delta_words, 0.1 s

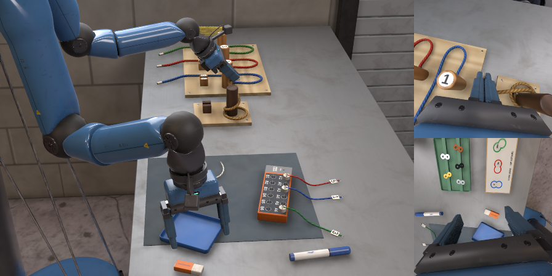R -21 773 875, 12 99 -7, -96 10 -26, 94. L 79 837 1687, 64 75 16, 15 9 -99, 6. Base. Camera 1769, 0 54 84, 100 1 0

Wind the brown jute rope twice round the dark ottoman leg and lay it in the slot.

R right 0 L left 53 down 3 near 6 ccw 1 tipleft 1 close 6 B500500500
